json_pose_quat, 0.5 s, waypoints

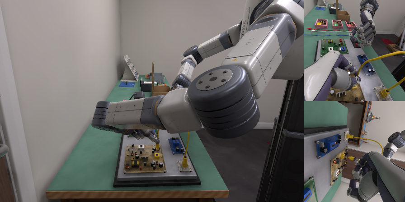R 400 113 132, 63 55 -55, -66 75 0, 12, tips 17 28 106, 18 66 108, 7 44 74, -10 40 66, -21 39 60. L 383 243 113, -66 -26 -71, -37 93 -1, 0, tips 15 -38 125, 16 -54 126, 6 -44 67, -10 -42 60, -22 -41 54. Base. Camera 219 829 442, 28 -91 -30, -95 -31 3
{"right": {"position": [0.400, 0.113, 0.132], "rotation": [0.445, -0.312, 0.822, 0.168], "gripper": 0.012, "thumb": [0.017, 0.028, 0.106], "index": [0.018, 0.066, 0.108], "middle": [0.007, 0.044, 0.074], "ring": [-0.010, 0.040, 0.066], "little": [-0.021, 0.039, 0.060]}, "left": {"position": [0.383, 0.243, 0.113], "rotation": [0.376, 0.172, -0.908, 0.074], "gripper": 0.000, "thumb": [0.015, -0.038, 0.125], "index": [0.016, -0.054, 0.126], "middle": [0.006, -0.044, 0.067], "ring": [-0.010, -0.042, 0.060], "little": [-0.022, -0.041, 0.054]}, "base": [0.000, 0.000, 0.000]}

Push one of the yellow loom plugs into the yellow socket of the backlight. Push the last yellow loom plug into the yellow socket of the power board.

{"right": {"position": [0.401, 0.113, 0.132], "rotation": [0.447, -0.310, 0.823, 0.166], "thumb": [0.017, 0.028, 0.107], "ring": [-0.010, 0.040, 0.065], "little": [-0.022, 0.039, 0.059]}, "left": {"position": [0.381, 0.245, 0.102], "rotation": [0.378, 0.173, -0.907, 0.073], "gripper": 0.001, "thumb": [0.016, -0.048, 0.121], "index": [0.018, -0.044, 0.123], "middle": [0.006, -0.044, 0.066]}}
